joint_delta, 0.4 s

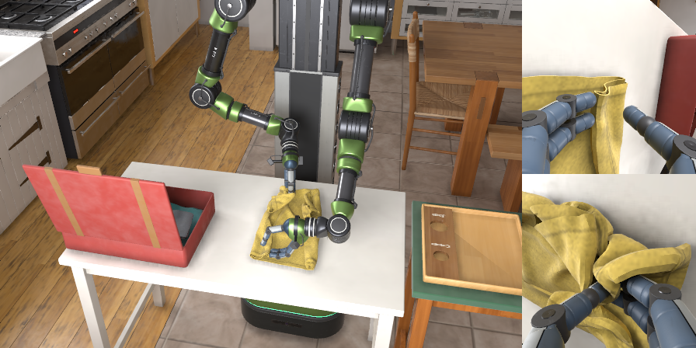R joints -89 -26 102 -72 -71 -82, 248 8 36, 46 11 -88, -85 -22 -47, 0, tips 0 -4 145, 12 3 146, -12 4 148. L joints -1 23 35 91 -85 53, 558 2 37, 11 -74 -67, -3 -67 74, 27, tips 0 23 146, 12 -21 147, -12 -22 147. Torso joints 713. Base. Camera 1870 318 1232, -80 -21 -56, -24 97 -1

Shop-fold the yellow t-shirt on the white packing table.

R500500500500501499500t500531479i500476486m500472484 L512496509494490505499t500500500i500500500m500499500 B500500500
